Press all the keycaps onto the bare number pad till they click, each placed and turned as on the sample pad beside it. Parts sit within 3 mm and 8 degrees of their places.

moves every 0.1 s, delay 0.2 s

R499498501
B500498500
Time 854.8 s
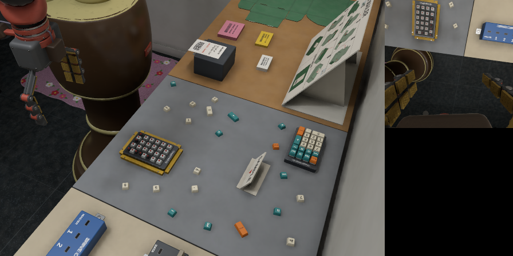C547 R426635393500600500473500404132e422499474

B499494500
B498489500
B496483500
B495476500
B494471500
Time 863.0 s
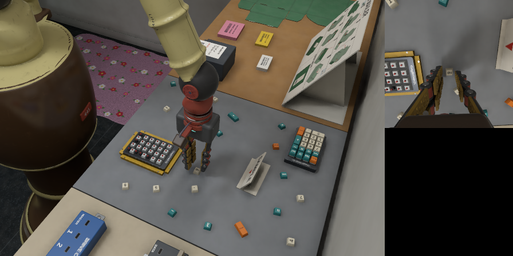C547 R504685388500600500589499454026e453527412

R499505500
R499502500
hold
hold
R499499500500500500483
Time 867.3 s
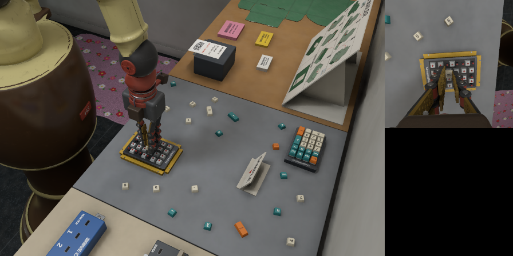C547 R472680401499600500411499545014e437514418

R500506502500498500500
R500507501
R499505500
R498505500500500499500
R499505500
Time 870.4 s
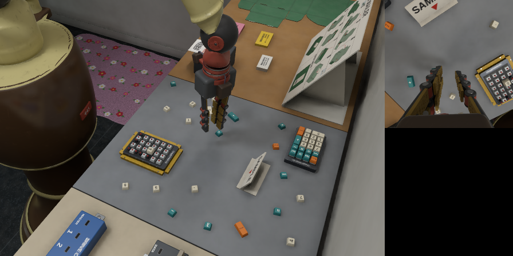C547 R521673416499600499427499432027e457523430

R560501517501456498500
R559503517501456498500
R558508517501457499500
R556512516500458499500
R545517513500462498500
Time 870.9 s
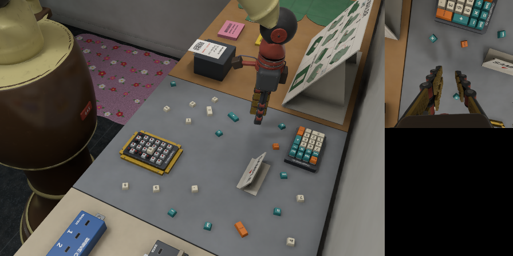C547 R551675425499600500492500400027e470535434

R531520509501468498500
R514517503501481498500
R503511500
R498504499
hold
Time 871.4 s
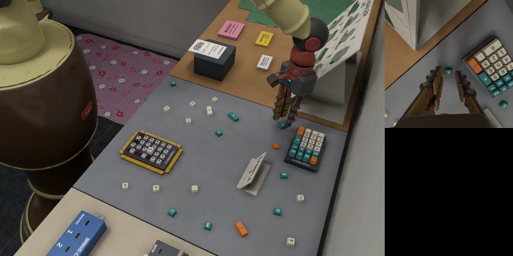C547 R570685430499600500546500411027e482556438

hold
hold
hold
hold
hold
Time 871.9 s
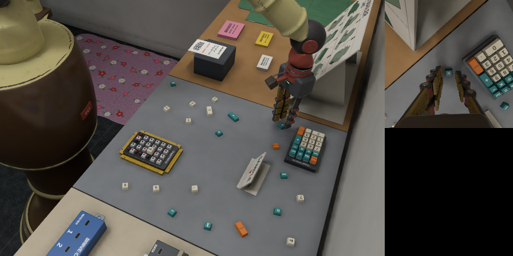C547 R569686430500600500545500411027e482556438

R498497499
hold
R499498499
hold
hold
R498501499500498500500
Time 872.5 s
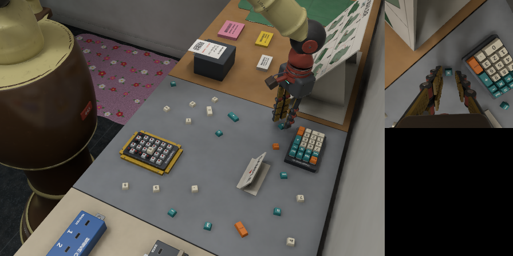C547 R569685430500600500545500411027e482556437

R498504500
R498506500500499500500
R499504500500499500500
R499502499
R499500499
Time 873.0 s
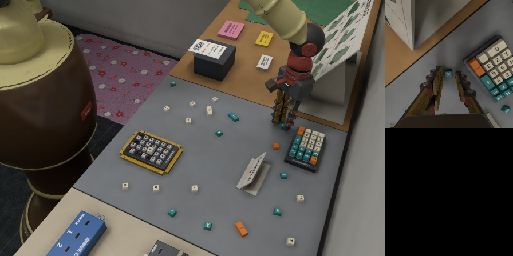C547 R569688430500600500547500412027e483558437

hold
R498499500500500500483
hold
hold
hold
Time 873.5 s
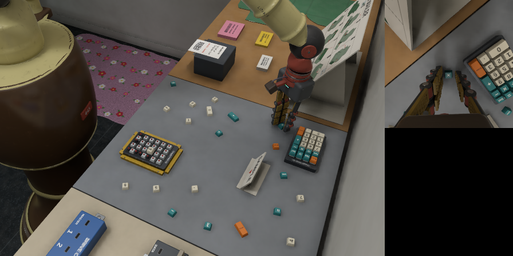C547 R569689430500600500548500412027e483559437

hold
hold
hold
hold
hold
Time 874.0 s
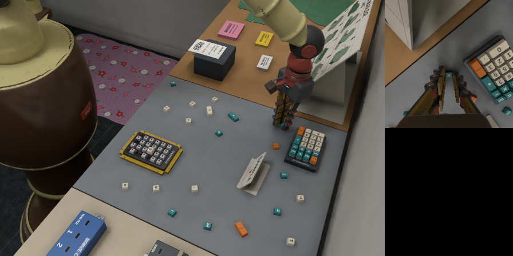C547 R569689430500600500548500412015e483559437

hold
R498490499
R495482498500501499500
R482473494500506499500
R467470489500511500500
R454472484500514501500
R445479481501516501500
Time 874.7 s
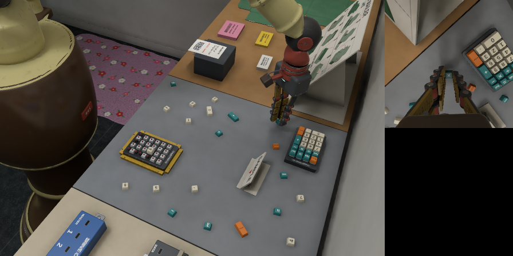C547 R564681428501600499542499409015e480552437

R441487480501516501500
R440492480500516501500
R440496480500517502500
R440497480500517502500
R440498480500517501500
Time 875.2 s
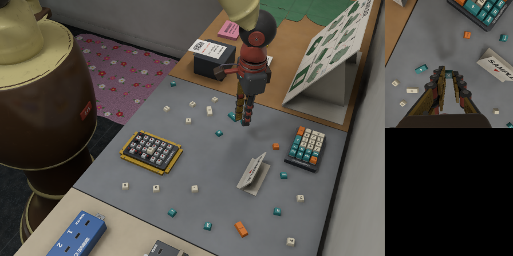C547 R531673417501600500510500401015e461526431

R439499479500517501500
R439500479500516501500
R440501480500516501500
R440503480499517501500
R442505481499516501500
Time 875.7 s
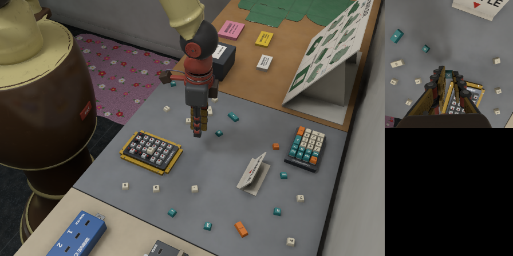C547 R499674407501600500479501402015e445516424

R451508484500514501500
R464510488500512502500
R480511493500507502500
R493510497
R499505500499500500500
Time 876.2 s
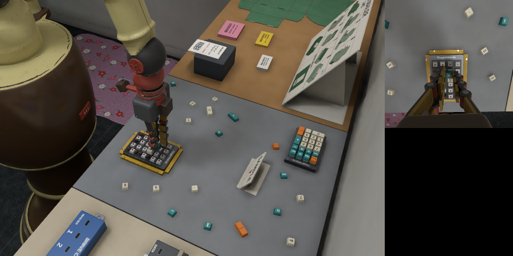C547 R476679399500600500456500410014e438514418

hold
hold
hold
R499502500
R500504500500501500500
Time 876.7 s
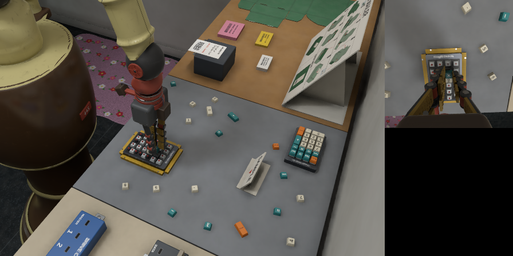C547 R476681399500600500456500410014e439515417

R500505501
R500504501
R499504500
R498504500
R498504500
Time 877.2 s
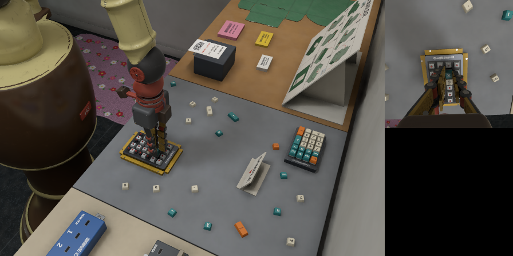C547 R476684399500600500456499410014e441518417

R498505500
R498506500
hold
hold
R498505500500500500512
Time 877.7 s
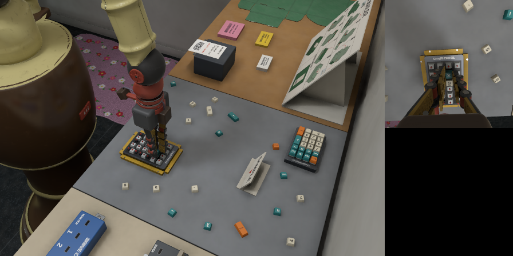C547 R476684400500600500456500410014e442518416

R498501500
R498497500
hold
R498496500
hold
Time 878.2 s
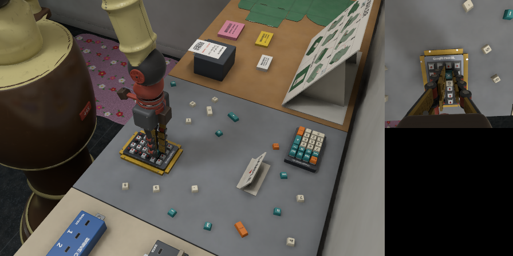C547 R476684399500600500455500410017e441518417

R499498500
hold
hold
hold
hold
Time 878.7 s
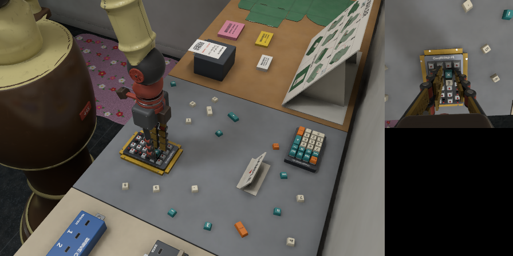C547 R476684399500600500456500410027e441518417

hold
hold
R499499501
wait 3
R501491499
R505483497
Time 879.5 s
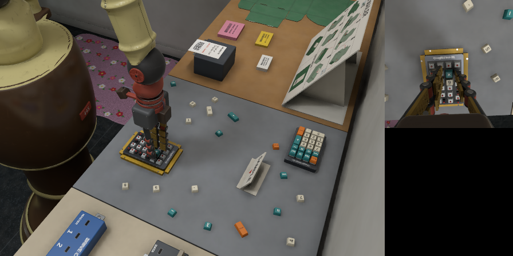C547 R476684400500600500456500410027e441518417

R520478489500498500500
R536479480500497500500
R549483473500497500500
R556488470500497500500
R558492469500497500500
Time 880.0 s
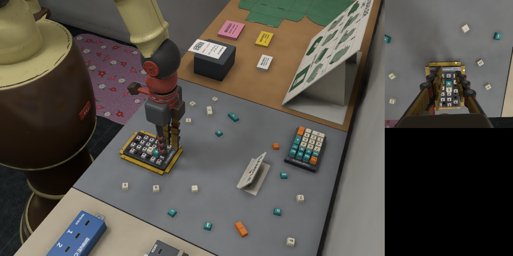C547 R487675394500600499458500409027e440515417

R557495469500496499500
R557497470500496499500
R557498470500497499500
R558499469499497499500
R558500469499496499500
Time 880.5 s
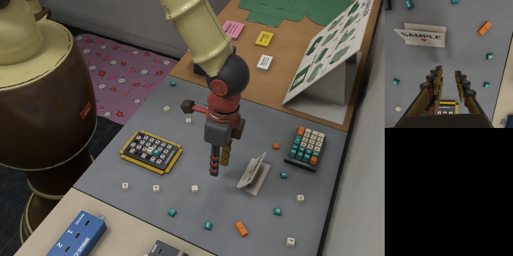C547 R523672375499600501465500406027e456530408

R557506470499496498500
R553513472499497498500
R539521479499497499500
R525526487499497498500
R510522495
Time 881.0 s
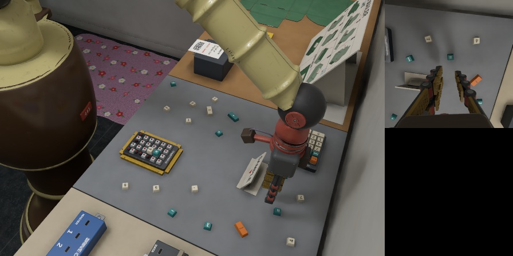C547 R552678359498600500471500404027e471555400

R502512499
R498504501
R498501501
R500499500500500500500
hold
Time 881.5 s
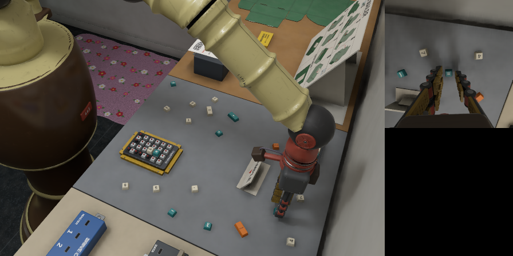C547 R554685357500600500472500404027e473562399

hold
R497501502
R496503502
R497505502
R499504501
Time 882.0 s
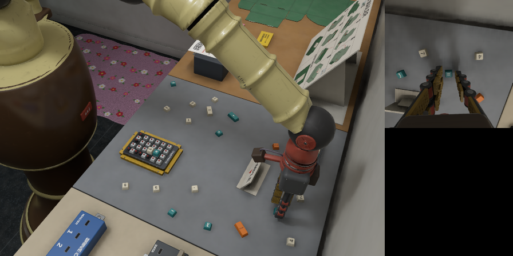C547 R554687357500600500472500404027e473563399

R499503501
R499501501
hold
hold
R499498500500500500483
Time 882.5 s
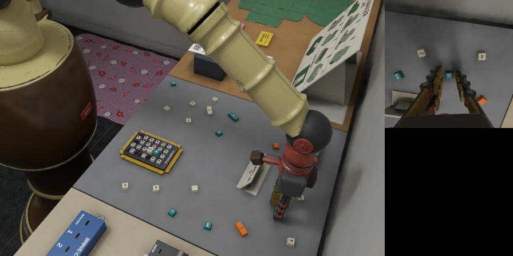C547 R554689358500600500472500404027e473564399

hold
hold
hold
hold
hold
hold
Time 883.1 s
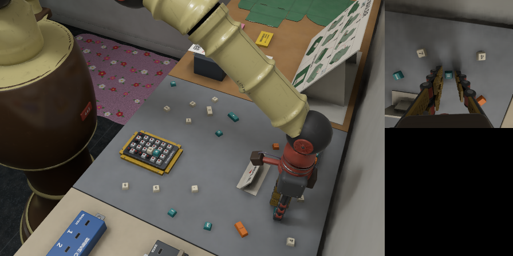C547 R554689357500600500472500404022e473565398

hold
hold
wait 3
R498497502
hold
hold
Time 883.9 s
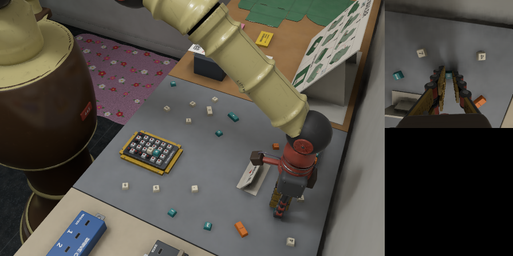C547 R554689358500600500472500404014e473564399

hold
hold
R499490501
R497480502
R490466505500501499500
R480460511500502500500
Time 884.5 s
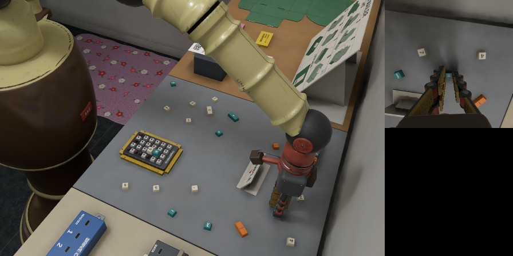C547 R554688358500600500472500404014e473563399

R464466519500503501500
R450481527500504501500
R443493531501504501500
R442497531501503501500
R442499531501503501500
